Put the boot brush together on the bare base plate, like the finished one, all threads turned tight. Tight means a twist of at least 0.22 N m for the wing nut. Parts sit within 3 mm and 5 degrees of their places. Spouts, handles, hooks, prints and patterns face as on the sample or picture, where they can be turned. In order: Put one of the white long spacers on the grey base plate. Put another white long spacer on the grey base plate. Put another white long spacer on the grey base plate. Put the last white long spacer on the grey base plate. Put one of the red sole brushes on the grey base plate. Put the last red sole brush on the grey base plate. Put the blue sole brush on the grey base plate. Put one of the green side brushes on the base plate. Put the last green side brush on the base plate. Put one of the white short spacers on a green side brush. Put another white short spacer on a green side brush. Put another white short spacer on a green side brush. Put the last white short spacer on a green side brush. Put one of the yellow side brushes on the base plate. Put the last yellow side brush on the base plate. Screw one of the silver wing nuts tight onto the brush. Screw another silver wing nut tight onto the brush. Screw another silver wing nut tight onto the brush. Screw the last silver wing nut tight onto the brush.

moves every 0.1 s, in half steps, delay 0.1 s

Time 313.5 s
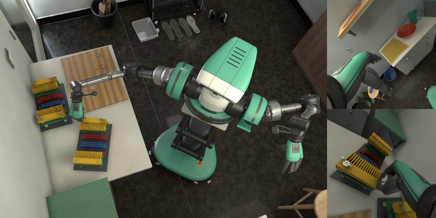C565 R405902413499600500496500400005t515532624i516559626m507545563r490543556l478542551e479860469 L659822332500600500494500600096t515512623i521394624m504394625r487393622l472396602e710822404

R500512500
hold
hold
hold
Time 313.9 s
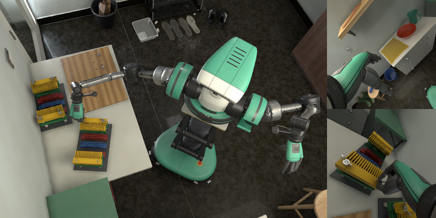C565 R405903413499600500496500400005t515532624i516559626m507545563r490543556l478542551e480861469 L659822332500600500494500600096t515512623i521394624m504394625r487393622l472396602e710822404

R500500500t501507498i501494498
R496498503t500502499i500498499
R482494516t500499500i500501500
R469490532t500498500i500501500
R477492549t500497500i500499499
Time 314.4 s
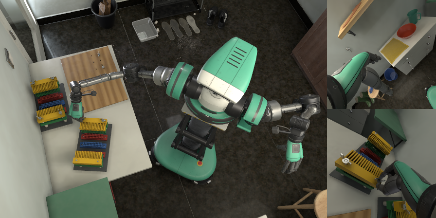C565 R402903415499600500496500400009t515531624i515564627m507545563r490543556l478542551e478859468 L659822332500600500494500600096t515512623i521394624m504394625r487393622l472396602e710822404

R499496559t500497500i500498499
R528500549t500494500i500502499m500500502r500499501l500499501
R546500528t500490500i500508498m500501504r500499502l500500503
R548498496t500489500i500512498m500499505r500498506l500499503
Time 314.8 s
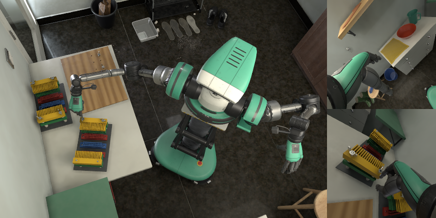C565 R406902425499600500496500400018t515525624i514569626m507546565r490542557l478541552e483862474 L659822333500600500494500600096t515512623i521394624m504394625r487393622l472396602e710822404

R537498469t500494500i501511499m500498507r500499504l501498506
R510500451i501509500m500498507r500499506
R482502449r500499505l500500503
R459502470r500499503l500500502
